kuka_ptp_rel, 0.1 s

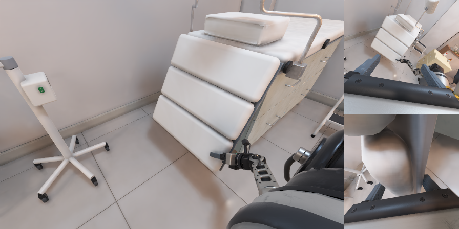R joints -1 20 50 49 -100 48 -65, 357 -565 339, 82 -4 -57, -33 -85 -41, 83. L joints 76 36 -15 107 -70 88 14, 384 106 1023, 16 -91 -37, -91 -28 29, 110. Torso joints 121. Camera 108 -56 1007, 61 -49 -62, -63 -78 0

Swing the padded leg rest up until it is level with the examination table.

R: PTP_REL {A1 -1.84, A2 -1.36, A3 -0.75, A4 4.75, A5 -0.88, A6 1.14, A7 4.31}
R: GRIP(73.9)
L: PTP_REL {A1 0.45, A2 -0.10, A3 -0.09, A4 -0.32, A5 0.05, A6 0.13, A7 0.11}
SET_torso({t1 -2.2})
